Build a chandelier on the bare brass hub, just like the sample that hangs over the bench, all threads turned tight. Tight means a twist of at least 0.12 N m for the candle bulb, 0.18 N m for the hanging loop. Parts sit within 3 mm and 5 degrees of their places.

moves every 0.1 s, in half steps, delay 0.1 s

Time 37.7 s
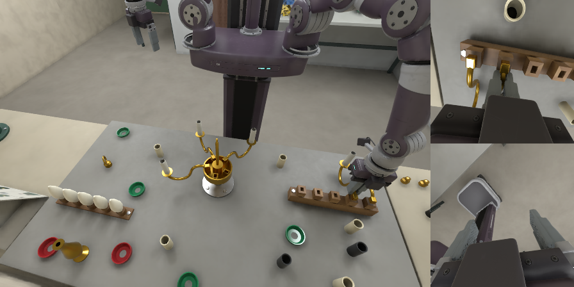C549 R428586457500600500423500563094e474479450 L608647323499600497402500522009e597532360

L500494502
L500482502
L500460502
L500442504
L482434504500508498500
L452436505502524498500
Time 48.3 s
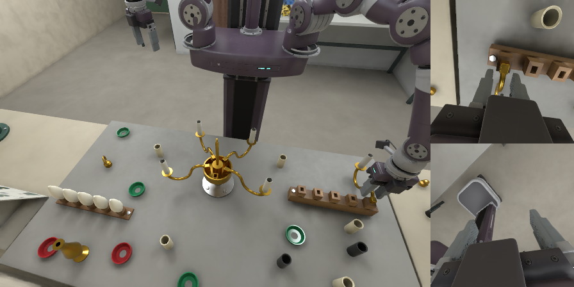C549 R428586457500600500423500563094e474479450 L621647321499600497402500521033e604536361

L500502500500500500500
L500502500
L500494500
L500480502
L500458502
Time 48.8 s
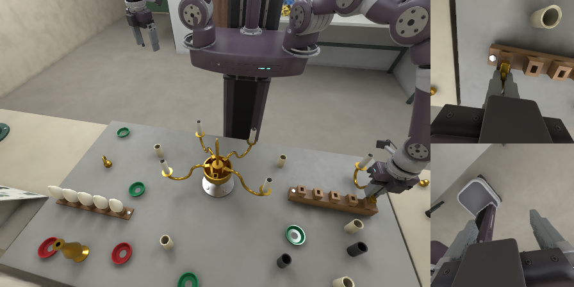C549 R428586457500600500423500563094e474479450 L621646321499600497402500522009e604536361

L498436502500502500500
L478426504500514500500
L442424506502534500500
L410432507502554498500
L388440507502566498500
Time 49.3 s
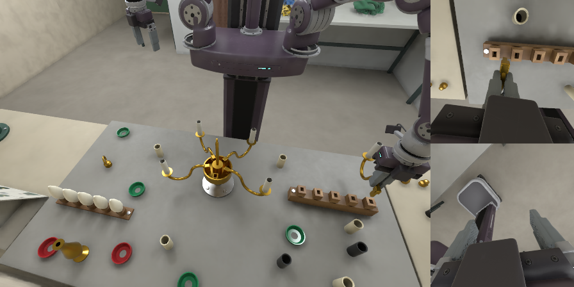C549 R428586457500600500423500563094e474479450 L614629321500600497407501537009e600522364

L376448508502576500500
L372454509502584500500
L370458511502592500500
L370458511502596500500
L370460509502600500500
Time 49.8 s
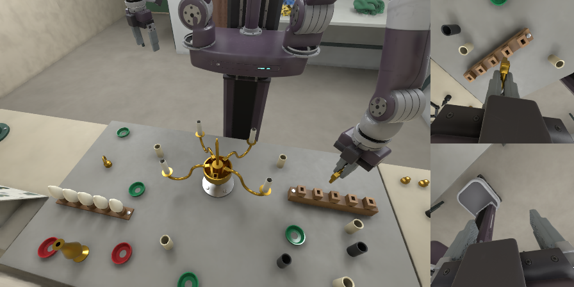C549 R428586457500600500423500563094e474479450 L582617323500600498456502590009e581508368

L370460507502602500500
L370462509502604500500
L370462509502604500500
L370464509502604500500
L368466509502604500500
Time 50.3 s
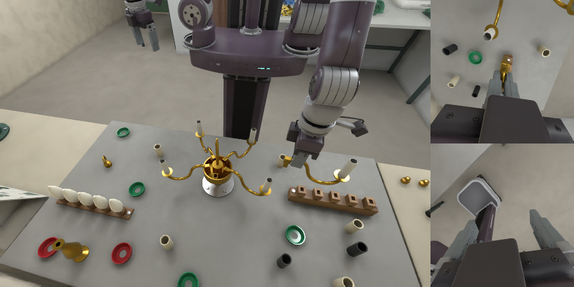C549 R428586457500600500423500563094e474479450 L548606325501600498544501590009e562502374

L368470509502602502500
L368474509502598502500
L366486509502594502500
L366500509500588502500
L374526508500578502500
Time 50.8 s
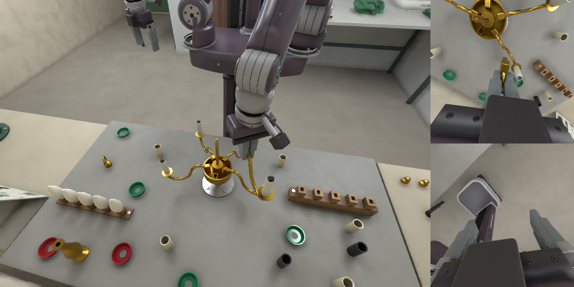C549 R428586457500600500423500563094e474479450 L514600327501600500597499523009e545505376

L386556507500564502500
L412584507500546502500
L444598505498528502500
L472588503498516502500
L490564501
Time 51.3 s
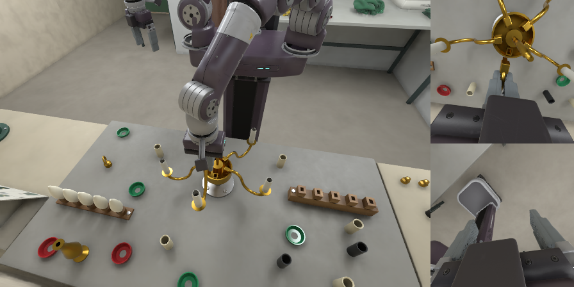C549 R428586457500600500423500563094e474479450 L491617328501600501598499480009e529523373

L498536502
L502516502
hold
hold
hold
hold
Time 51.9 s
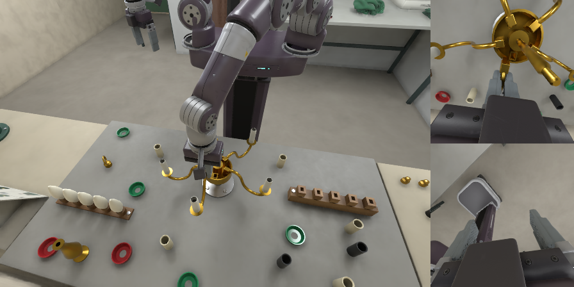C549 R428586457500600500423500563094e474479450 L490624328501600501598500478009e527529372

hold
L504500502
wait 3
L510508501
L520518500
L524526502500502500500
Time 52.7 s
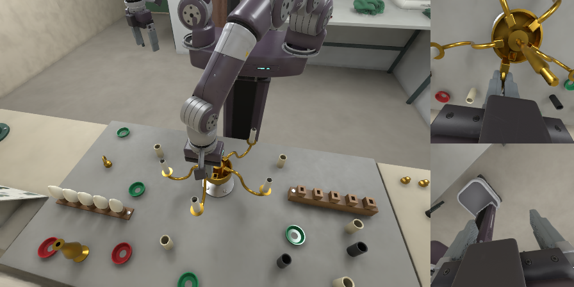C549 R428586457500600500423500563094e474479450 L490624328500600501598500478009e527529372

L524528502
L516522500
L508514501
L502510502
L500510502
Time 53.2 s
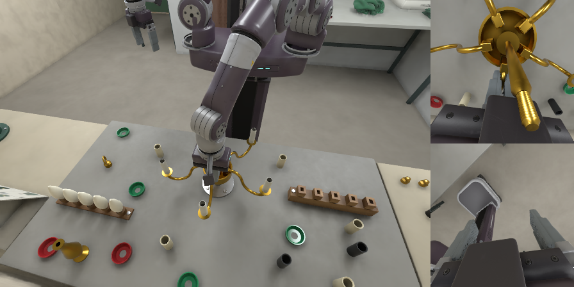C549 R428586457500600500423500563094e474479450 L495630328501600501597500477009e529531370

L502510502
L502508504
hold
hold
L504510504
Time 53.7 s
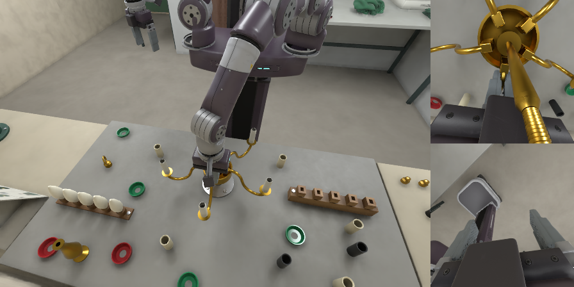C549 R428586457500600500423500563094e474479450 L495632328501600500597500477009e528533370

L504518504
L504520504
L502518504
hold
hold
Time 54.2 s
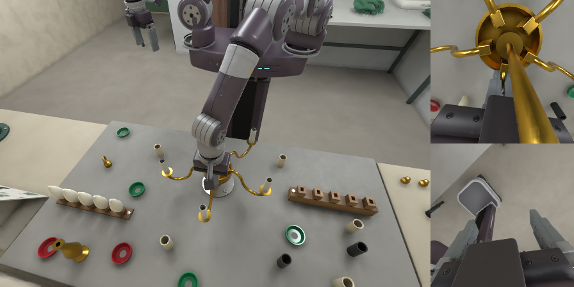C549 R428586457500600500423500563094e474479450 L495635328501600501597500477009e528535370

hold
L502500502
hold
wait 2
L502502502500500500521
hold
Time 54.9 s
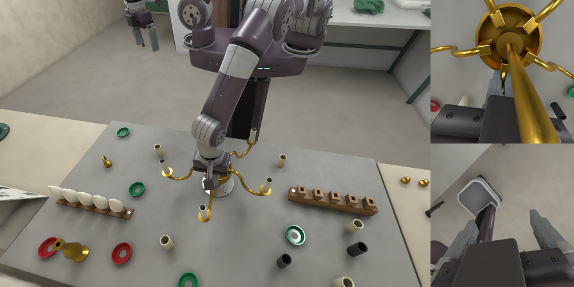C549 R428586457500600500423500563094e474479450 L495635328501600501597499477009e528535370

hold
hold
L502500500
L502492502
L504482502
L512460499500490502500
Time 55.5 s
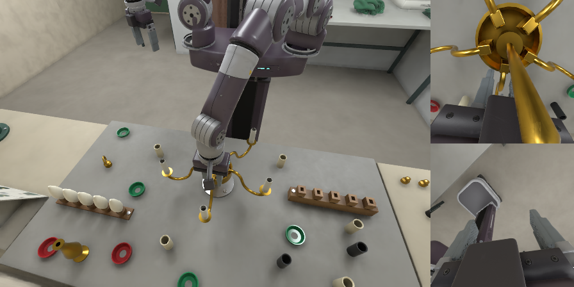C549 R428586457500600500423500563094e474479450 L495635328501600501597499477030e528535370

L525440489500478500511
L552436473500456500500
L580444458500434500525
L598458450500418498500
L600470450500408498514
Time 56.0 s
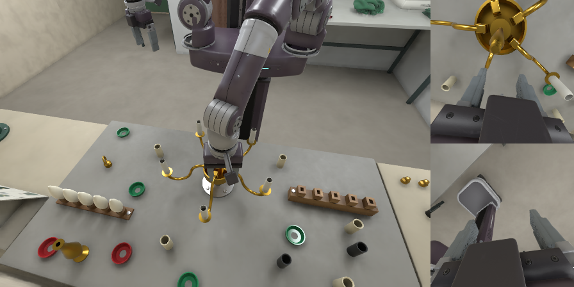C549 R428586458500600500423500563094e474479450 L505621323500600501600500506057e535524369

L594482451500404498500
L590488453500402498507
L590496453500402498500
L590502455498402498500
L590512455498402498500
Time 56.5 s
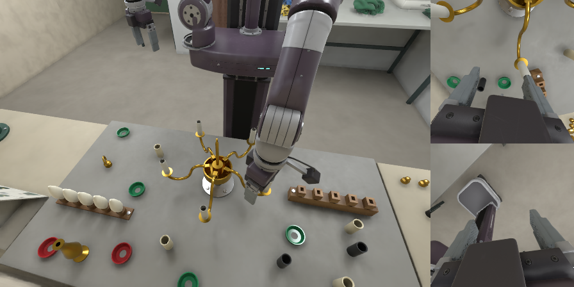C549 R428586457500600500423500563094e474479450 L528616310500600501561499579078e549522363

L590524453498404498500
L588550455500412498500
L582574460500424498500
L565596467498442498500
L548610477498460498500
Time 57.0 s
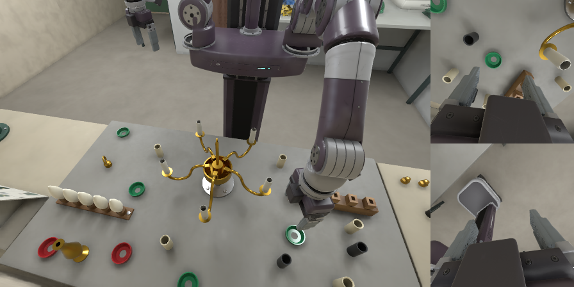C549 R428586457500600500423500563094e474479450 L551626298500600501484499599078e561533355

L529610487498476500500
L516598494498488500500
L506574499498494500500
L502552500
L500528500
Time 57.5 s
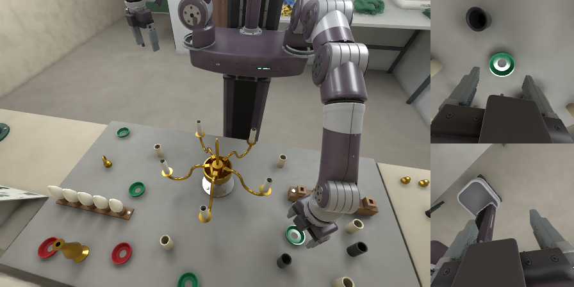C549 R428586457500600500423500563094e474479450 L558650294500600501462499593078e565556351

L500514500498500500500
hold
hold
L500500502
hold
